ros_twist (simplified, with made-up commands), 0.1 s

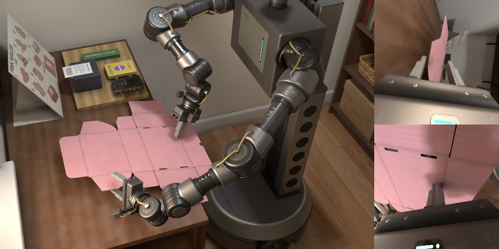R 437 53 792, 44 18 -88, -83 -30 -48, 0. L 728 262 850, 38 -90 -22, -19 -30 93, 50. Base. Camera 871 1309 2096, -26 -68 -69, -94 34 2

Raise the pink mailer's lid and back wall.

right_twist: {linear: {x: 0.000, y: 0.000, z: 0.000}, angular: {x: 0.00, y: 0.00, z: 0.00}}
right_gripper: {position: 0.000}
left_twist: {linear: {x: -0.001, y: -0.003, z: 0.002}, angular: {x: 0.02, y: -0.02, z: -0.02}}
left_gripper: {position: 0.016}
cmd_vel: {linear: {x: 0.000, y: 0.000}, angular: {z: 0.00}}
